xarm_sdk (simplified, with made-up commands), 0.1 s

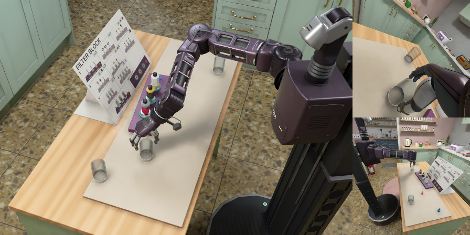R 520 -114 87, 0 0 -100, 98 22 0, 60, tips 13 3 104, 20 76 106, 5 76 105, -8 34 56, -18 33 50. Base. Camera 562 749 1168, -11 -67 -74, -99 13 4
arm.set_servo_cartesian([520.4, -114.5, 86.7, -180.0, 0.0, 102.6])
arm.set_gripper_position(635)
arm.move_thumb(12.9, 3.1, 104.4)
arm.move_index(20.2, 75.8, 105.6)
arm.move_middle(5.0, 75.9, 105.3)
arm.move_ring(-8.5, 33.7, 55.5)
arm.move_little(-18.2, 33.0, 49.9)
base.move(0.0, 0.0, 0.0)

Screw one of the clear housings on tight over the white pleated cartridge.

arm.set_servo_cartesian([520.5, -114.4, 86.9, -180.0, 0.0, 102.6])
arm.set_gripper_position(576)
arm.move_thumb(13.0, 8.1, 104.4)
arm.move_index(20.2, 71.8, 105.6)
arm.move_middle(4.9, 70.9, 105.3)
arm.move_ring(-8.5, 33.8, 55.6)
arm.move_little(-18.0, 33.3, 49.6)
base.move(0.2, 0.0, 0.0)
